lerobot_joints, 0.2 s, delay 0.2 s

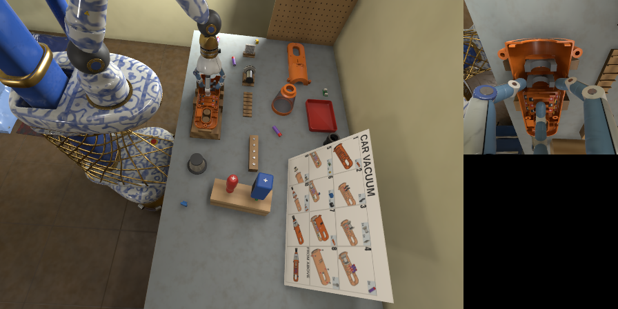R joints -38 21 -24 124 1 38 45, 415 70 850, 1 -14 -99, 86 -51 8, 49, tips 0 -35 146, 30 18 146, -24 14 144. Torso joints 470. Base. Camera 471 -567 1582, 6 44 -90, 100 5 8
{"j1.pos": -37.9, "j2.pos": 20.7, "j3.pos": -24.2, "j4.pos": 124.1, "j5.pos": 0.9, "j6.pos": 38.4, "j7.pos": 45.3, "grip.pos": 34, "thumb_x.pos": 0.0, "thumb_y.pos": -35.0, "thumb_z.pos": 145.9, "index_x.pos": 30.3, "index_y.pos": 17.9, "index_z.pos": 146.1, "middle_x.pos": -23.5, "middle_y.pos": 13.7, "middle_z.pos": 144.1, "t1.pos": 470.4, "forward.pos": 0.0, "left.pos": 0.0, "turn_left.pos": 0.0}

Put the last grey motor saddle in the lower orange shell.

{"j1.pos": -38.4, "j2.pos": 19.7, "j3.pos": -24.5, "j4.pos": 123.8, "j5.pos": 0.3, "j6.pos": 39.8, "j7.pos": 45.8, "grip.pos": 41, "thumb_x.pos": 0.0, "thumb_y.pos": -40.0, "thumb_z.pos": 145.9, "index_x.pos": 37.7, "index_y.pos": 22.0, "index_z.pos": 146.6, "middle_x.pos": -23.5, "middle_y.pos": 13.7, "middle_z.pos": 144.4, "t1.pos": 470.4, "forward.pos": 0.0, "left.pos": 0.0, "turn_left.pos": 0.0}
